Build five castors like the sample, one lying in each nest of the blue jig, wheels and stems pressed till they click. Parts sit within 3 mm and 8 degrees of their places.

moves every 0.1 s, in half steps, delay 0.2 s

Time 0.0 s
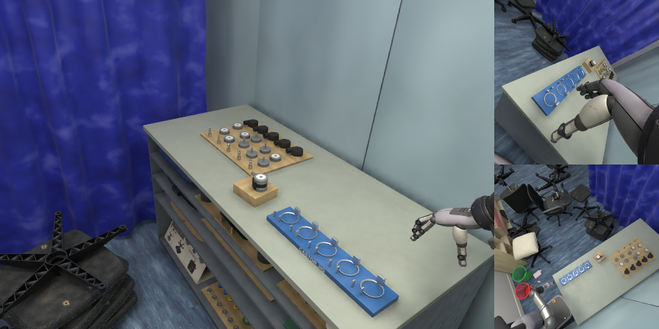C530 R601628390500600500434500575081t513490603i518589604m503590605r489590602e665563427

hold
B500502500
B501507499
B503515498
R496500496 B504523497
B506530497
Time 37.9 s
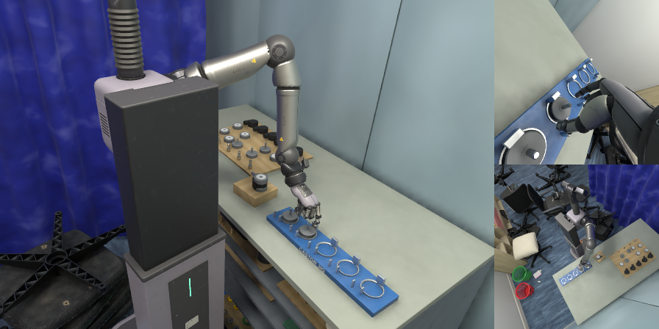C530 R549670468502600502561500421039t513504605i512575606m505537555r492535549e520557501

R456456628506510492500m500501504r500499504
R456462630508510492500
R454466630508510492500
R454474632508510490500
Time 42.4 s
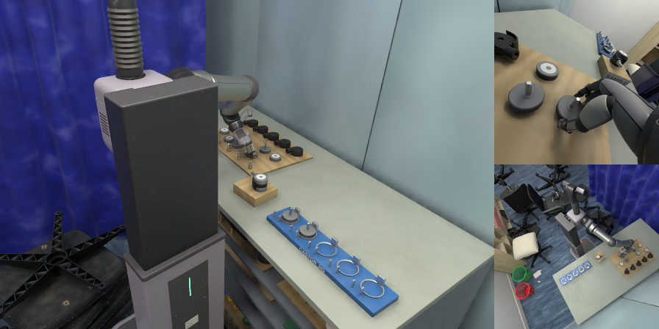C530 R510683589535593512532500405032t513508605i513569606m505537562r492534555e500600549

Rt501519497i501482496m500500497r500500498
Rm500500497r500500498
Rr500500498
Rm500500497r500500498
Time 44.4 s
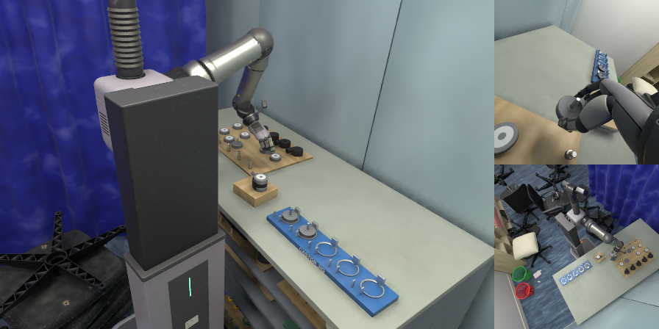C530 R526661556534593516542500409029t513510604i512566605m505538552r492536547e508559535

R552480368498492500500t500518498i503482497e486446464
R550486366500492500500e488460470
R548492366500492500500e492474476
R546498366500492500500e500486478
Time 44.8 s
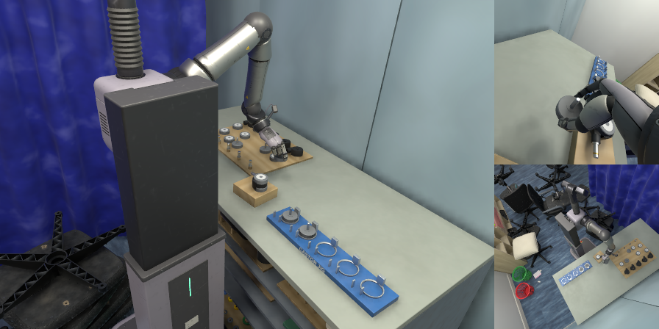C530 R535657535534593517546500411029t513510605i513566605m505538552r492536547e506547528

R544504366498492500500
R543510364498492500500
R541518364498492500500
R539524364500492500500
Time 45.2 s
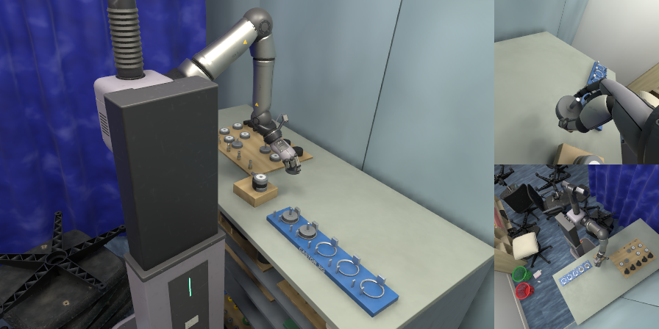C530 R543657513533592519550500413029t512510605i514566605m505538552r492536547e506544524

R538526366500492500500
R535526364498490500500
R533522364498490500500
R531516360498490500500t502518497e534536420
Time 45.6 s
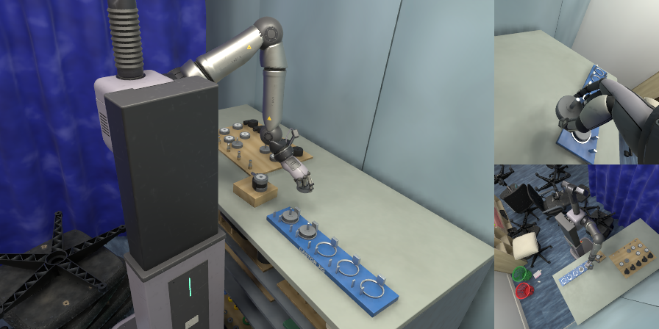C530 R551661492532592521554501416029t512510605i514566605m505538552r492536547e512548516

R531508360498492500500e526536430
R529504358498492500500e522536438
R529508362498492500500e520544438
R528518368498492500500e520556438
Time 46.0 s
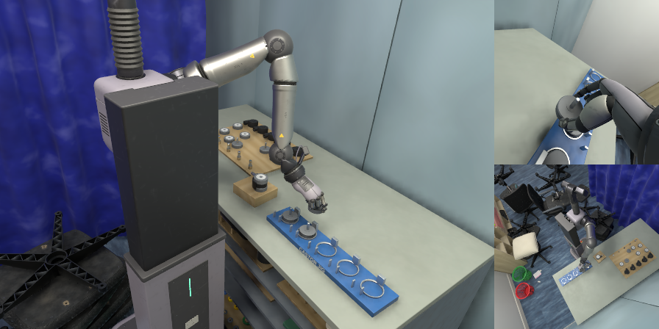C530 R557664470531592522558500419029t512510605i514566605m505538552r492536547e519554502

R520532392498492500500e520564452
R512542430e520568474
R504538466e516556494
Re510536504
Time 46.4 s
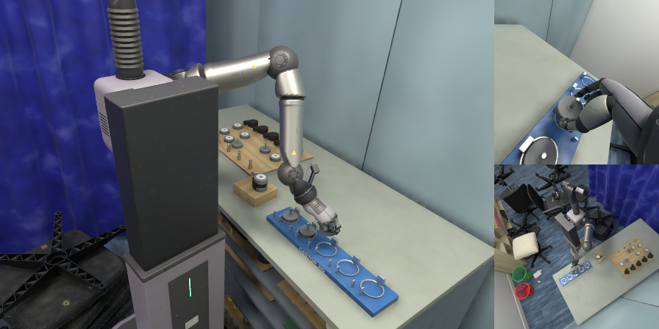C530 R562668449530593524562500421029t512510604i514566605m505538552r492536547e522562492

R498510498t503518497
hold
hold
hold
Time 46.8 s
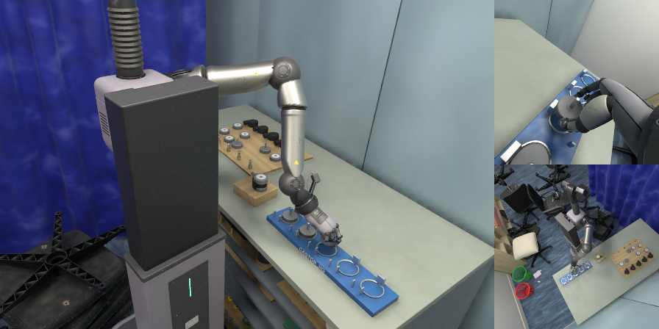C530 R562672447529593523563500422029t513510604i514566605m505538552r492536547e524569491

R496502500498500500500
R494508500e504516512
R494520500498500502500e506528514
R494530502e506534510
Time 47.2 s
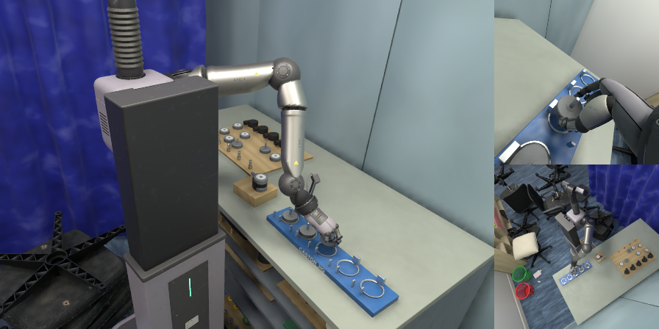C530 R562672446530593523562499422029t514510604i513566605m505538552r492536547e524570491

R496536502e506538502
R496538502
R498530502
R498522502
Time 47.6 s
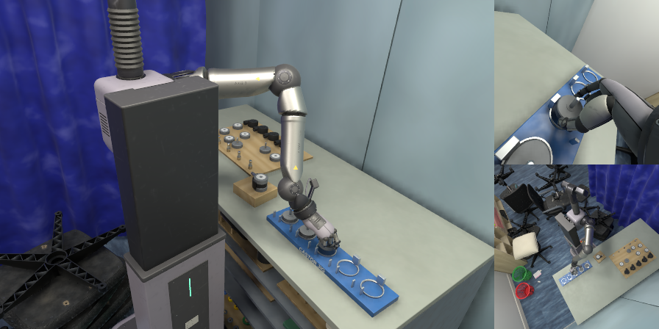C530 R562677447529593522562500422029t514510604i513566605m505538552r492536547e525574493

R500512500
R498506500
hold
hold
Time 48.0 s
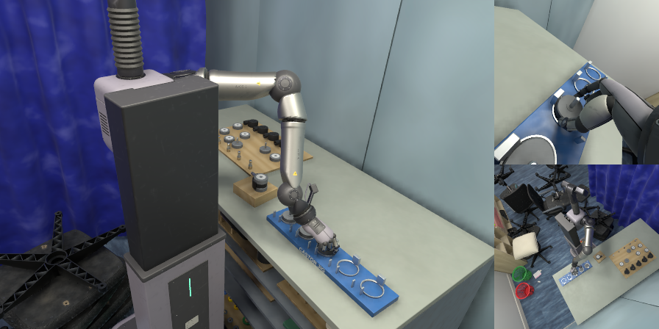C530 R562681447529593522562500422029t514510604i513566605m505538552r492536547e525578492

hold
hold
hold
hold
R496498502
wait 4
R498498500t500509499i500491499
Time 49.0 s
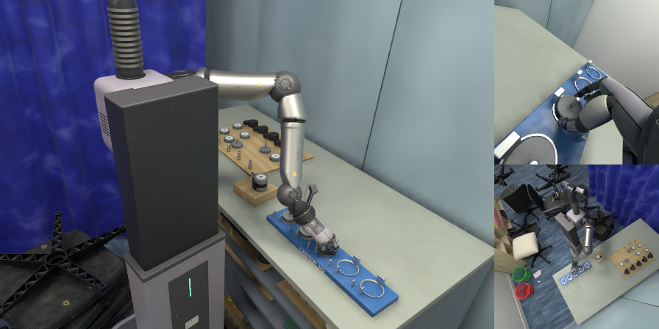C530 R562681447529593522562500422030t514509604i513566605m505538552r492536547e525579492

Rt500499500i500499500
Rt500499500i500502500
R498492500t500498500i500503500
R498476500t500497500i500504500
R498452502500496500500t500499500i500501500
R498426516498484502500t500492500i500509500m500499503r500499503
R500410536494470506500m500500505r500498505
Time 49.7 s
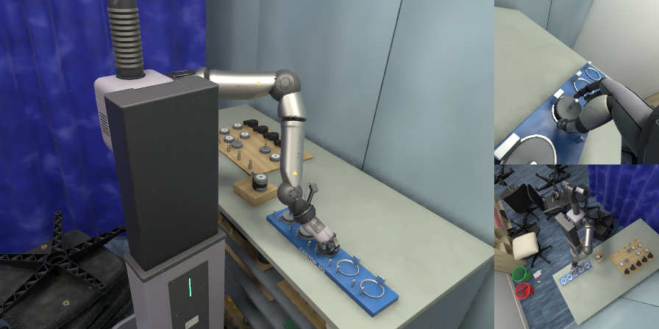C530 R562680447529593522562499422035t514507604i513570605m505538552r492536547e525578492

R500418566492460508500t499494500m500500506r500498506
R498438594490454510500m500500505r500499505
R498464616490452510500m500500504r500500504
R498482624488450508500m500499504
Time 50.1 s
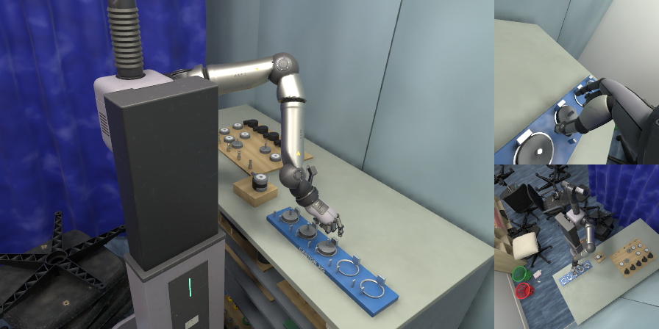C530 R562667453522595523574499433045t513500605i513578605m505537557r492534552e524568499

R498492628488450508500
R496498628488450506500
R494498628488452506500e466496580
R494500626486452504500e466476558
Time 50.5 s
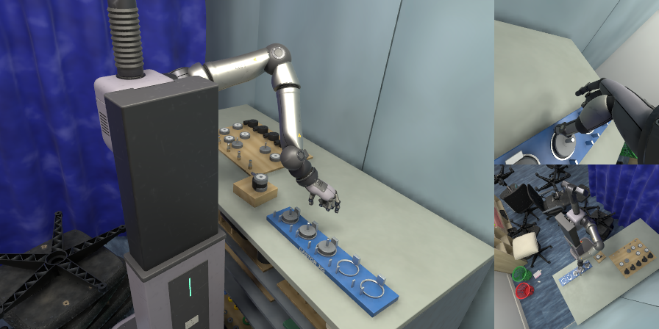C530 R562663474511597521590499456045t513499604i513578605m505536562r492534555e520566517

R496498626486452504500i499501500e468462538
R498498630486450502500
R498498632486450502500
R496498634486450502500
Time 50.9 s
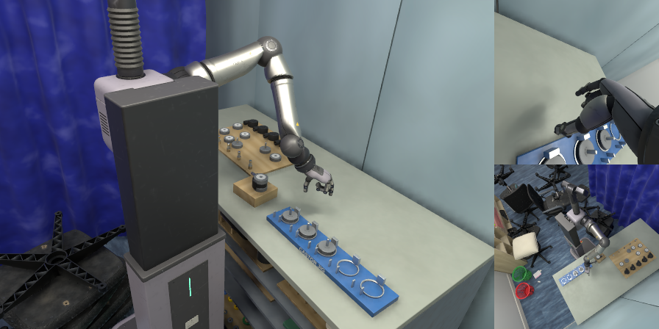C530 R561664494504599515598499481045t513499604i513578605m505536562r492534555e515564528

R496498634486450500500
R496496632486450498500
R496496632488450498500
R496498632488450496500e476490526
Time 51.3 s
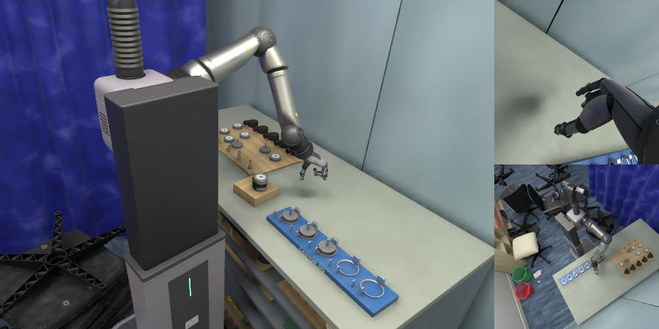C530 R561664515500600507600500510046t513499604i512579605m505536562r492534555e510557532

R494498632488450496500e476496528
R494498630486452494500
R494498630486452494500
R494498630488452494500
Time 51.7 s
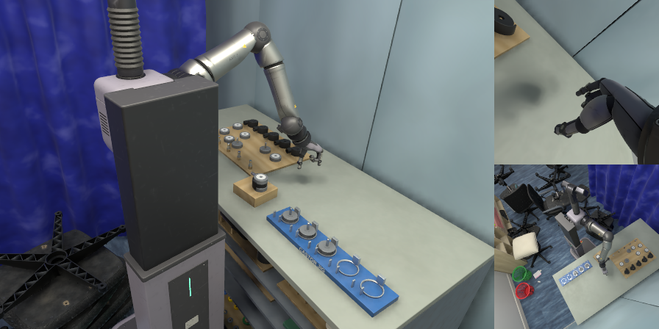C530 R560664536501600499593500537046t513499604i512579605m505536562r492534555e506555536

R494498630488450492500
R494498630490450492500
R494498628490450490500
R494498628490452490500
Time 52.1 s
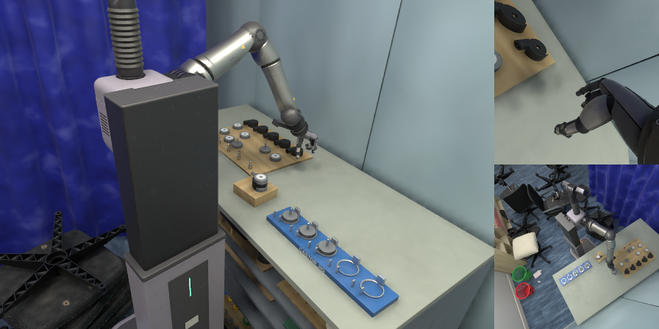C530 R560664557506600492579500561046t513499604i512579605m505536562r492534555e503556539

R494500628492452488500
R494504626492452488500
R494516622494452488500
R494530610494454488500
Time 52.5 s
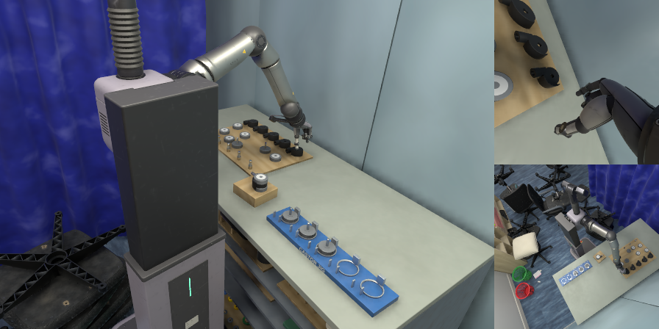C530 R559664578514598489560500580046t513499604i512579605m505536562r492534555e503559542

R496542578496464490500
R496546544498476492500
R496534516
R496518504500494498500
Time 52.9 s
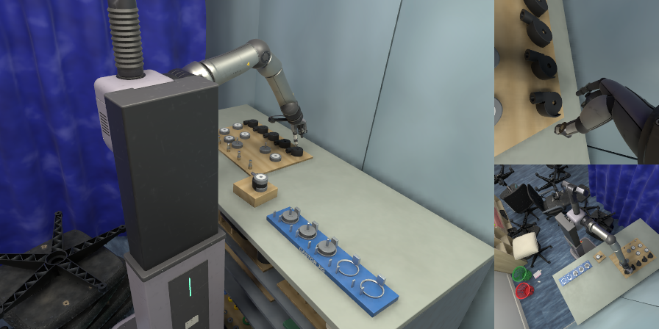C530 R559669595522597490539500592046t513499604i512579605m505536562r492534555e507569542

hold
hold
hold
hold
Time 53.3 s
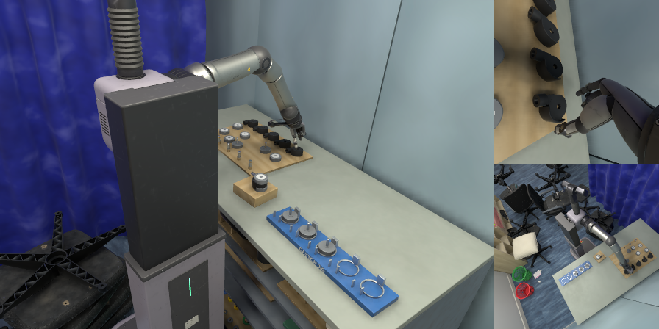C530 R559672596524597491535500594046t513499604i512579605m505536562r492534555e508574542

R496508500
R496520498
R496534498
R496544498t500503500i500498500
R496542498t500506501i500495501
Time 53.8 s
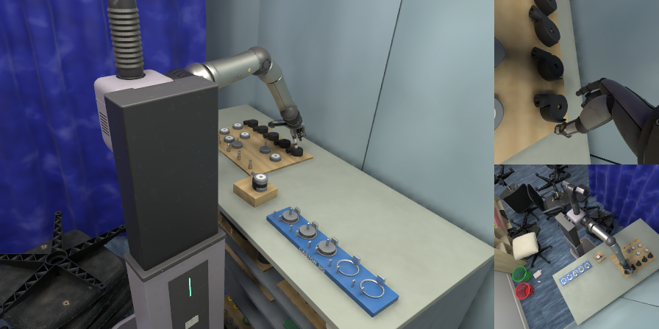C530 R559674596524597491535500594046t513499604i512579605m505536562r492534555e508575542

R496534498t500502500i500498500
Rt500506500i500494500
Rt500499499i500501499
Rt500507500i501494500m500500499
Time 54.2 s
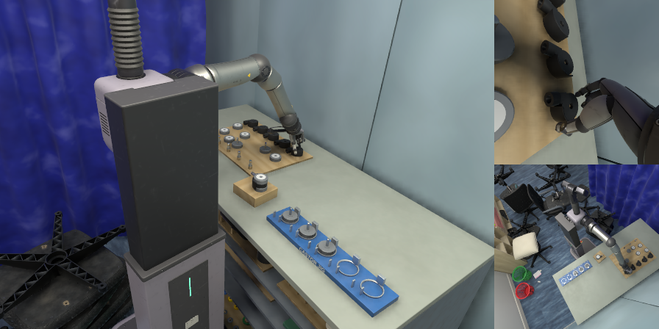C530 R559681596524597491535500594040t513503605i512576606m505536562r492534555e508581543

Rt500501500i500498500m500500501
Rt500504500i500495500
Rt500499500i500501500m500500501
Rt500507500i500493500m500500499
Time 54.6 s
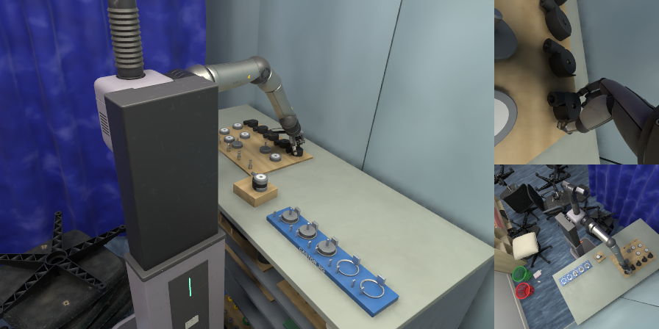C530 R559682596524597491535500594035t513507605i513572606m505536562r492534555e508582543

Rt501515499i501485499m500500497r500500498
Rt501522497i502478497
Rm500500497r500500497
Rt501522496i502478496m500500497
Rr500500498
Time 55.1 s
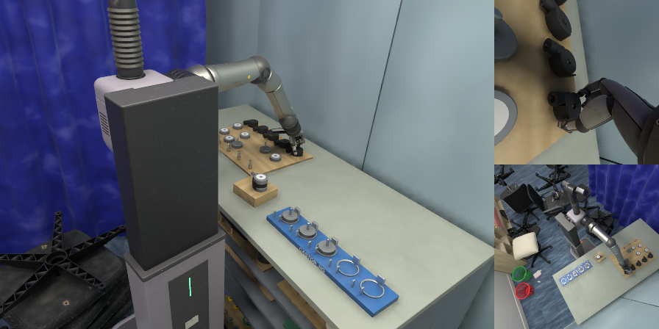C530 R559682596524597491535500594032t513509605i512569606m505536560r492534554e508582543

Rm500500497r500500498
Rr500500498
hold
Rm500500498r500500498
R498490500
R498472500
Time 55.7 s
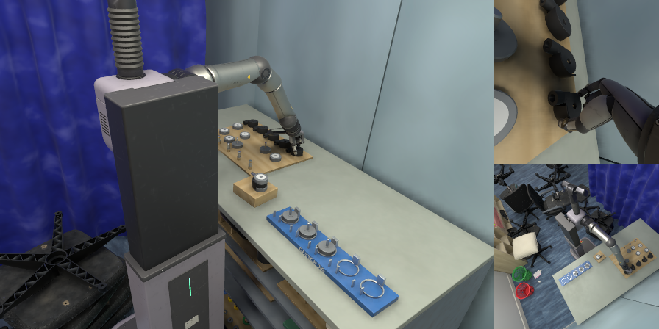C530 R559682596524597491535500594031t513509604i512569606m505536556r492534550e508582543

R496442492m500501498r500501498
R492412480500498500500e490414496
R488402454e484394490
R482414422e476394488
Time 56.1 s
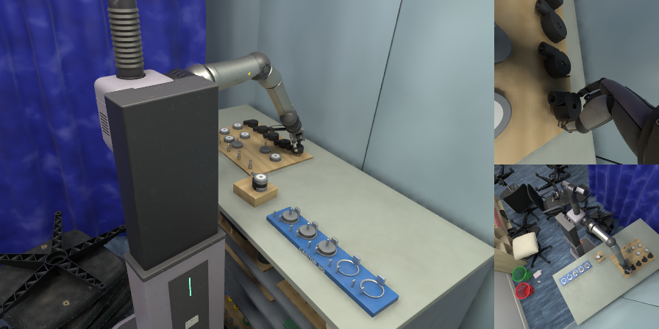C530 R559677596524597491535500594031t513509604i512569606m505537554r492534548e508579543

R476440392r500501499e476410486
R472466374
R472484366500500500500
R471492364
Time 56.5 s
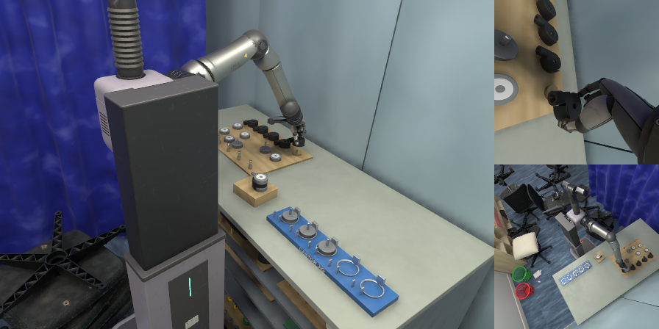C530 R557664583524597491534500594032t513509604i512569606m505538553r492535547e504562542

R471496362
R473498362500498500500e498488494
R471498362e502498496
R473498364e506508500
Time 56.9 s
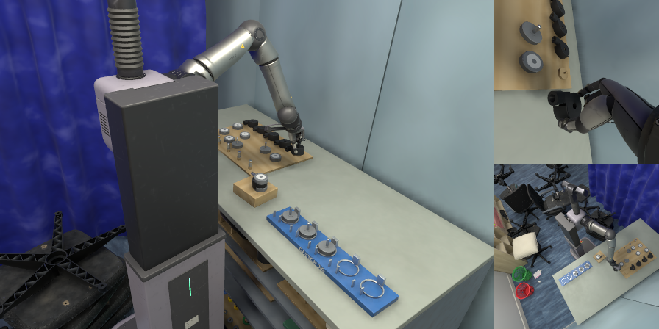C530 R553663561524597492534500594032t513509604i512569606m505538553r492536546e502554540

R471498364
R471498362
R471500362
R471500364
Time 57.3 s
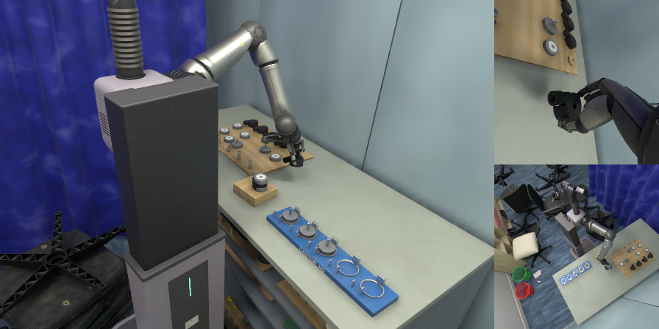C530 R549663539524597492533499594032t513509604i512569605m505538553r492536546e503555539

R471500364
R471498364500498502500e530592506
R471498364
R471498364
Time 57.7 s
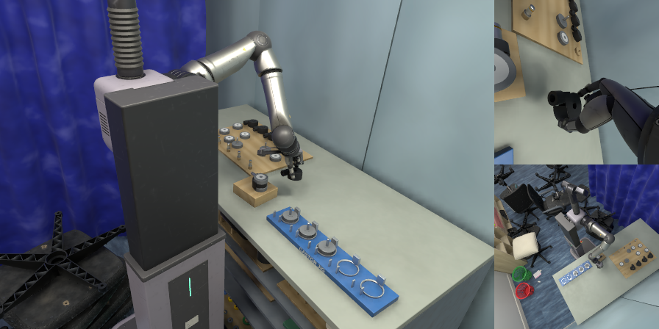C530 R545663516524597492533499594032t513509604i512569606m505538553r492536546e507562539

R474502366
R474506370
R478516392
R482526424
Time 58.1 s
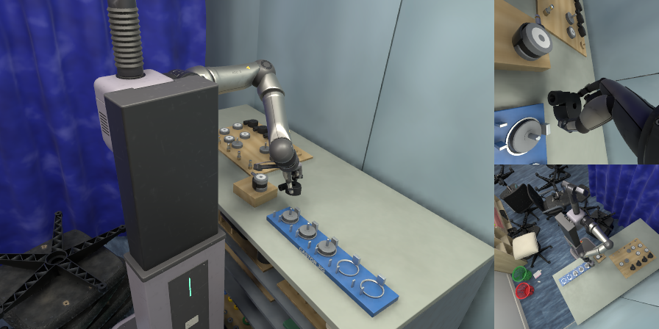C530 R541663494523597492533500595032t513509604i512569605m505538553r492536546e512584539

R488528458
R492520482
hold
hold
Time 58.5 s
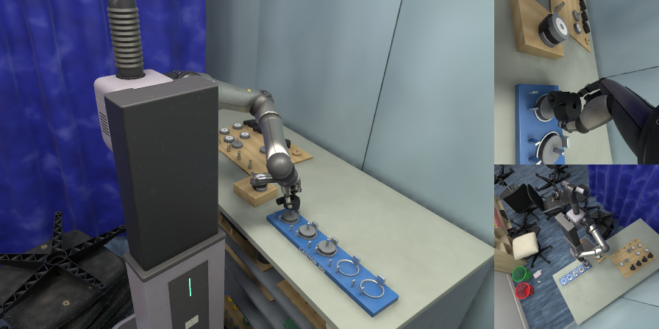C530 R539667482523597492532500595032t513509604i512569605m505538553r492536546e512607532

hold
hold
R498504502t500522497i503478496e504492500
R498508502
R498516504
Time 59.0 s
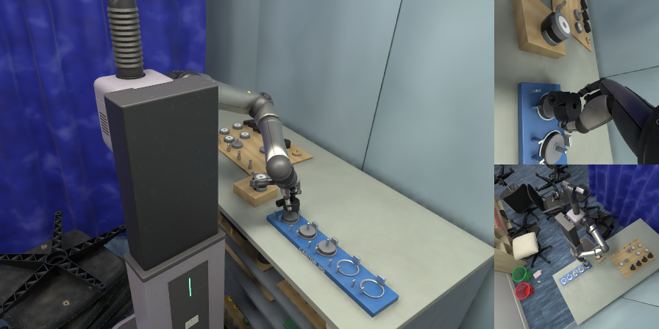C530 R539668481523597492532500595032t513509604i512569606m505538553r492536546e512608531

R498522502502500500500
R496530502
R496534502
R498534502
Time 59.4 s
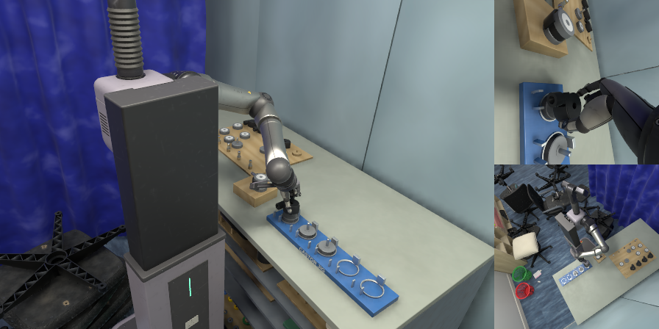C530 R539671482523597493532499595032t511509605i514569606m505538553r492536546e512608531

R498530500
R498522500t503523496
R498516500
hold
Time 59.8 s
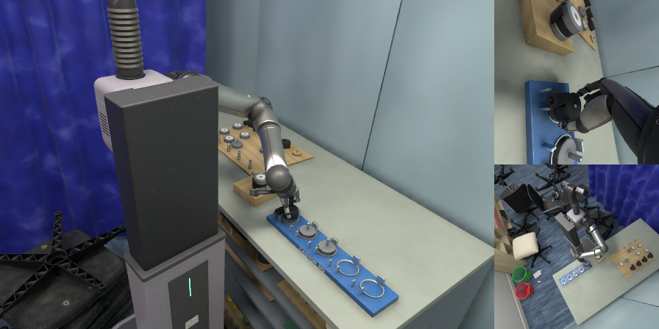C530 R539677482523597493532499595032t511509605i514569606m505538553r492536546e511611530

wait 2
R496500500t502517498i501483498
R496502500t501506500i500494500
R498500500t500499500i500501500
R498496500t500498500i500502500
R498478500t500497500i500503500
R498454504500500502500i500501500
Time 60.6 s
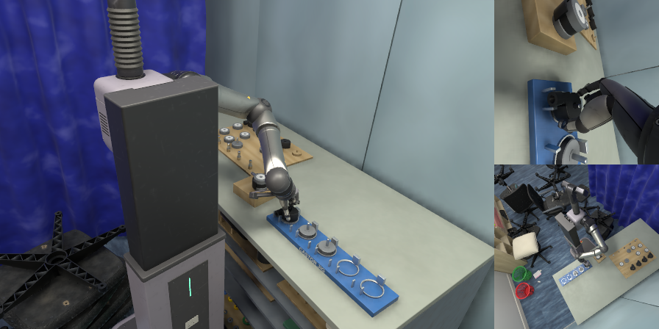C530 R539678482523597493532499595033t512508605i513570606m505538553r492536546e511613530

R494424524502502504500t500494500i500505500m500500502r500499502
R492404548504506508500t501495500m500499505r500499504
R488400578504508512500t501497500m500500505r500498507
R484410598504510514500i499501500m500500505r500499506e496284540
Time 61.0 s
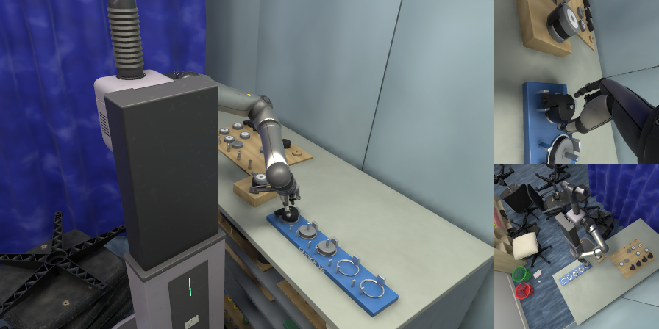C530 R539673483522597493533499595038t512505605i513573606m505537553r492536547e511609532

R480436616506510516500m500500505r500499505e478274524
R476460630508510518500e460296508
R475480642508510518500e448332500
R475488646508510518500e444366496
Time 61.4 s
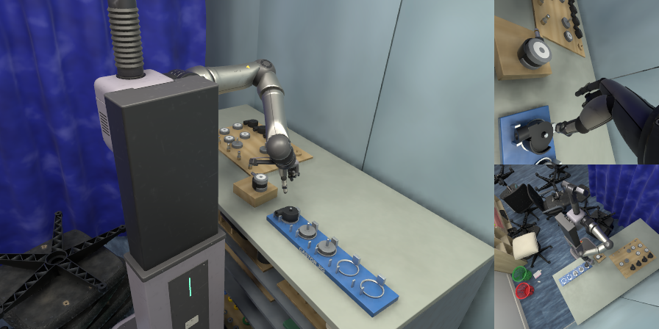C530 R536658497515599494538499592042t513502605i513577606m505537560r492534554e511579539

R473492646508510518500e446396494
R471496644508510516500e452418492
R469500644510512516500e462440492
R467508642510512516500e472458494
